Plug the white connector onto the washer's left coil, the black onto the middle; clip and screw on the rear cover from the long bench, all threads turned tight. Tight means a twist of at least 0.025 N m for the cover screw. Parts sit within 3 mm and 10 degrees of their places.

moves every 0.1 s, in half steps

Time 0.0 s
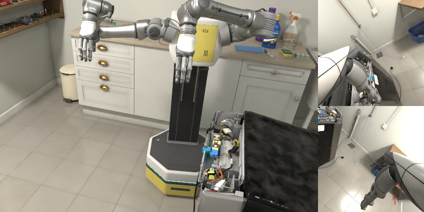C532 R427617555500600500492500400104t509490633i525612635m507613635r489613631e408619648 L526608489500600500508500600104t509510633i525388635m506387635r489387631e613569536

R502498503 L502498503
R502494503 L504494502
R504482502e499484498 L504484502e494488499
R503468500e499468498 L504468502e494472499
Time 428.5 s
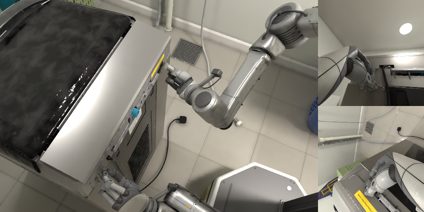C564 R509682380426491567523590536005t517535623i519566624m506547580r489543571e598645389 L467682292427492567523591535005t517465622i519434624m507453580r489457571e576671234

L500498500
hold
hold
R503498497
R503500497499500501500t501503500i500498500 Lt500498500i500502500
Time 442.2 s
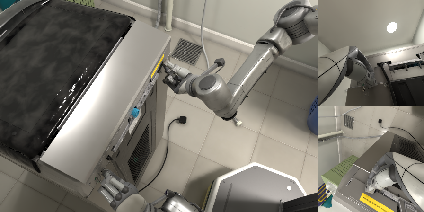C564 R507682380427502568509599506000t518542622i520559624m507549568r489546560e605645393 L467682292428502569518597516000t518457622i520444621m507454574r489456567e576671228

R497496503472500514500t504532481 L506498497t499507501r500500505
R497498503472500514500t504532481 Lm500499504
R497498503472500514500t504532481 L501500499
R497498503472500514500t505532481
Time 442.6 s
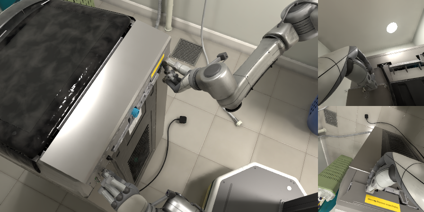C564 R508682380426509567499599485000t518542622i520559624m507549567r489546560e611645396 L467682292428502569518597516004t517464622i518434623m507453580r489456572e577671228

R497498503472500514500t505533480 L500500500
R497498503472500514500t505533480 L499498501
R497498503472500514500t505533480 L496498501
R497498503472500514500t505533481 L496500501
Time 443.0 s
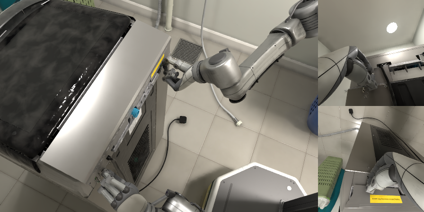C564 R508682380425515564490593466000t518542622i520559624m507549567r489546560e617644399 L467682292428502569518597516004t517464622i518434623m507453580r489456572e576671228

R497498503472500514500t505533480 L497500500
R497498503472500514500t505533480
R497498503472500514500t505533480 L499498499
R497498503474500514500t505533481
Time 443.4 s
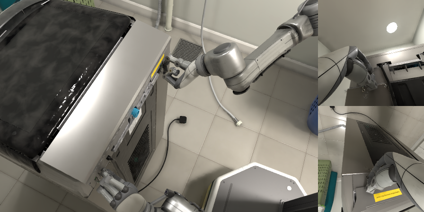C564 R508682380423521561481583448000t518542622i520559624m507549567r489546560e624644400 L466682292428502569518597516004t517464622i518434623m507453580r489456572e576671228

R497498503483502508500t505533480
R496500501493502504500t505533481
R496500501t505532480
Rt505533480
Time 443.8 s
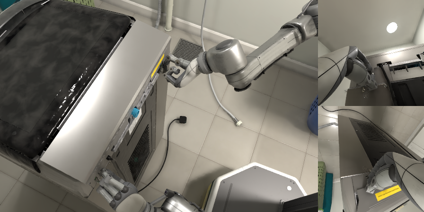C564 R508682380423522560477578442000t518542622i520559624m507549567r489546560e626645400 L466682292428502569518597516004t517464622i518434623m507453580r489456572e576671228

Rt505533480
Rt505533481
Rt505533481 L500500500
Rt505533481 L499500499
Rt505533480 L499500499
Rt505532480 Li500501501
Rt505532480
Rt505533480
Rt505533481 Lt501496500i500502500
Rt505533481 Lt501495500i501505500
Rt505533480 Lt501495500
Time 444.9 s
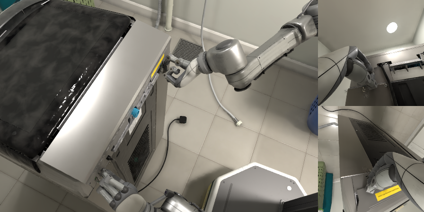C564 R508682380423522560477578442000t518542622i520559624m507549567r489546560e626645400 L466682292428502569518597516000t518461622i519436624m507453580r489456572e575671228

Rt505532480 Lt501495500i500505500
Rt505533480 Lt501495500i500505500
Rt505533480 Lt500500499
Rt505533481 L500498500497500503500t500500499i500505500
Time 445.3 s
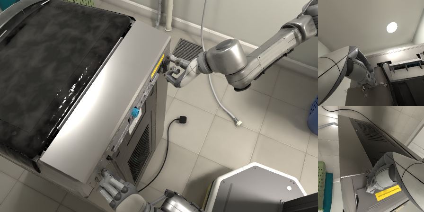C564 R508682380423522560477578442000t518542622i520559624m507549567r489546560e626645400 L466682292428502569518597516000t518459623i519441624m507453580r489456572e575671228

Rt505533481 L499498501489500506500t501491497i501505497m500500499r500500499
Rt505533480 L499498501484500507500t502483494i502511493m500500497r500500497
Rt505532480 L497498500483500508500t503477490i504516489m500500496
Rt505533480 L497498500487500507500t503478490r500500497
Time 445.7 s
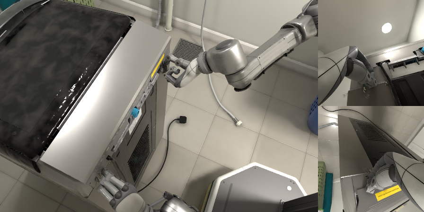C564 R508682380423522560477578442000t518542622i520559624m507549567r489546560e626645400 L466682292428505569514599507000t518458623i519442623m507453578r489456569e575671226

Rt505533480 Lt503479490m500500497r500500497
Rt505533481 L497498500499500501500t503479490m500500497r500500497
Rt505533480 Lt503479490m500500497r500500497
Rt505533480 Lt503479490m500500497r500499497
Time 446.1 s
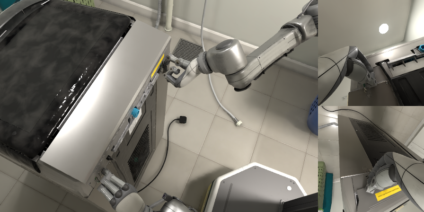C564 R508682380423522560477578442000t518542622i520559624m507549567r489546560e626645400 L466682292428506569512599504000t518458623i519442623m507453574r489456566e575671225

Rt505533480 L496498501497500503500t503473486i505522485m500500497r500499497
Rt505533480 L496496501489500506500t504472484i506523483m500500497r500499497
Rt505533480 L494496503483500508500t504471484m500500497r500499497
Rt505533480 L494496503479500510500t504471484i506524483m500499497
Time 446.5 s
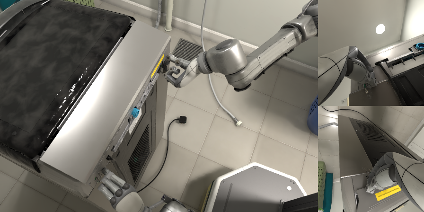C564 R508682380423522560477578442000t518542622i520559624m507549567r489546560e626645400 L466682292427509568509600497000t518458623i519442623m507453570r489455562e574671224

Rt505533480 L494496503476500513500t504471484r500499498
Rt505533480 L494496503474500514500t504471484
Rt505533480 L494496503474500514500t504471484m500499499
Rt505533480 L494496503474500514500t504471484
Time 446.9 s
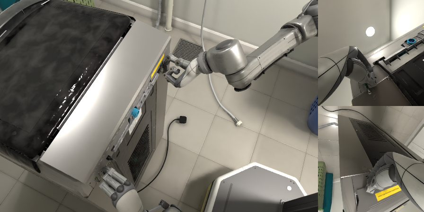C564 R508682380423522560477578442000t518542622i520559624m507549567r489546560e626645400 L466682292426515566500598479000t518458623i519442623m507452568r489454560e574671219

Rt505533480 L494496503480500511500t504471484
Rt505533480 Lt504471484
Rt505533480 Lt504471484
Rt505533480 Lt504471484
Rt505533480 Lt504471484
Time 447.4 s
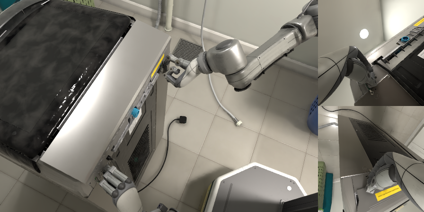C564 R508682380423522560477578442000t518542622i520559624m507549567r489546560e626645400 L466682292425517564496595470000t518458623i519442623m507451567r489454560e574671217

Rt505533480 L494496503494500503500t505467481i507527479
Rt505533480 L494496503483500508500t505466480i507528478
Rt505533480 L494496503476500513500t505466480
Rt505533480 L493496504474500514500t505466480
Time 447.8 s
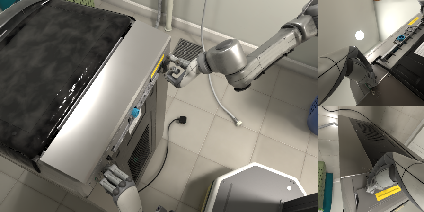C564 R508682380423522560477578442000t518542622i520559624m507549567r489546560e626645400 L466682292425520562492591460000t518458623i519442623m507451567r489454560e573671214

Rt505533480 L493496504474500514500t505466480
Rt505533480 L493496504476500513500t505466479
Rt505533480 L493496504474500514500t505466479
Rt505533480 L494496506474500514500t505466479
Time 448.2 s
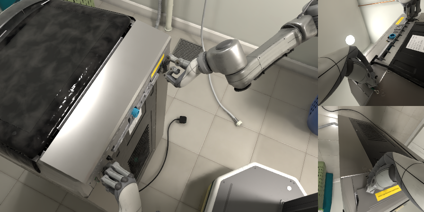C564 R508682380423522560477578442000t518542622i520559624m507549567r489546560e626645400 L466682292422524558484582444000t518458623i520443623m507451567r489454560e572670209

Rt505533480 L494496506473500513500t504469482i506525482
Rt505533480 L494496506473500513500t504470483i506523483m500500501r500500501
Rt505533480 L496494507474500514500t504471484i505520486
Rt505533480 L496494507476500513500t504470483i505520485
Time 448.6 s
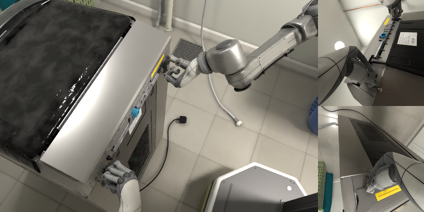C564 R508682380423522560477578442000t518542622i520559624m507549567r489546560e626645400 L466682292420528552478567430000t518457622i520447620m507451568r489454561e571669204

Rt505533480 L496494507482500510500t504469483i505521485
Rt505533480 Lt504469482i505521484
Rt505533480 L494496506497502503500t504468482i505522483
Rt505533480 Lt504468482
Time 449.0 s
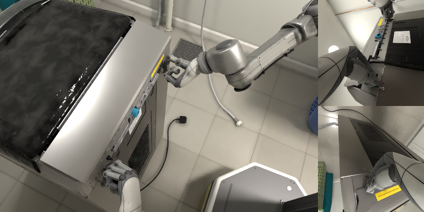C564 R508682380423522560477578442000t518542622i520559624m507549567r489546560e626645400 L466682292419529550475560424000t518457622i520447620m507451568r489454561e570668201

Rt505533480 Lt504467481i505523482
R496500501492500503500t505533480 L497496506t504471484i505520485m500500501
R497498503480500508500t505533480 L500496503t502484492i502509494m500499503r500502504
R497498503473500513500t505533481i507470477 L503496503t499501499i499493501m500503507r500501507
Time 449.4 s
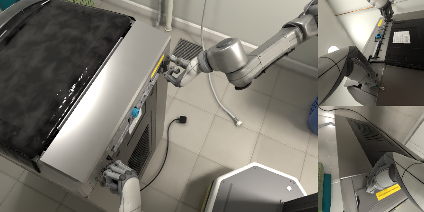C564 R508682380422524558476574437000t518542622i520559624m507549567r489546560e628645401 L466682292419529550474560424000t519457622i520446621m507451569r489454562e569668201

R497498503470500515500t505533481 L507496501t499508500i498488503m500501506r500502509
R499498504469500517500t505533481 L510496499
R499498504469500517500t505533480 L510498496t499506501m500500502r500501504
R499498504469500514500t505533480 L509498494i499496502m500500502
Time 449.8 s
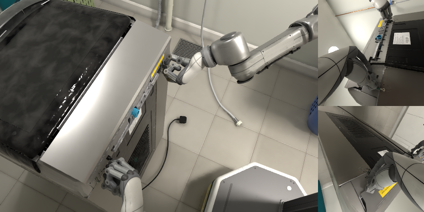C564 R508682380419527552469555423000t518542622i519559624m507549567r489546560e635646400 L467681292419529551474560424004t517464622i519435623m507453575r489456571e571668201

R497498503469500514500t505532480 L509500494i500499500m500500502
R497498503470500515500t505532480 L508500497483500508500m499500502
R497498503470500515500t505533480 L506498500450504527500m499500502
R497498503469502514500t505533481 L503498503428506538500m500500502
